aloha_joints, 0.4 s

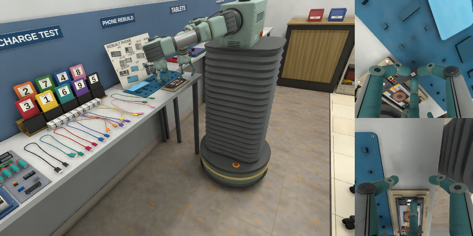R joints 81 -6 -99 97 -134 108 100, 359 103 836, 0 -10 -99, -87 50 -5, 75, tips 0 -45 146, 39 22 146, -41 23 147. L joints 72 53 -85 115 -138 99 27, 457 260 837, 10 -2 -100, 99 -8 10, 16, tips 0 16 132, 14 -7 132, -14 -7 132. Torso joints 349. Base. Camera -327 1200 1310, 49 -68 -54, -84 -54 -8
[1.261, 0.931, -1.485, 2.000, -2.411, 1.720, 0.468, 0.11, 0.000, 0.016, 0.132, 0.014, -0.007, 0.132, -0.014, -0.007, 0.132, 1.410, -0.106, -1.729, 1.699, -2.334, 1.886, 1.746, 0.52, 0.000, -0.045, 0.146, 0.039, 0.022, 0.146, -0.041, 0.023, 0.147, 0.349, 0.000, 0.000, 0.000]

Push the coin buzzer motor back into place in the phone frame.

[1.261, 0.931, -1.485, 2.000, -2.411, 1.721, 0.469, 0.01, 0.000, 0.014, 0.131, 0.010, -0.006, 0.130, -0.009, -0.005, 0.130, 1.410, -0.107, -1.728, 1.709, -2.335, 1.890, 1.754, 0.51, 0.000, -0.045, 0.147, 0.039, 0.022, 0.147, -0.037, 0.021, 0.146, 0.349, 0.000, 0.000, 0.000]
